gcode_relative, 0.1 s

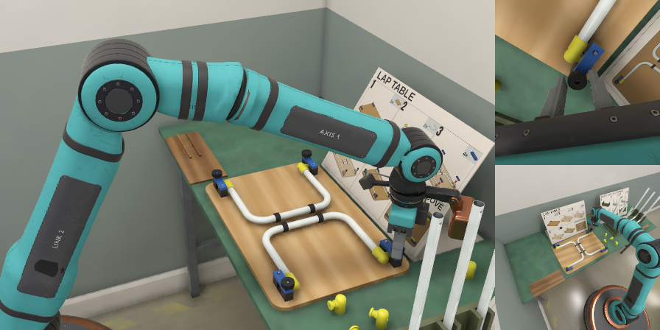R 810 -220 762, 0 0 -100, 73 68 0, 33. Camera 138 -903 1546, 36 76 -54, 90 -44 -1

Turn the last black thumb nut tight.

G91 G1 X-0.1 Y-0.3 Z0.1 A-0.1 B0.0 C-9.1 S0.0
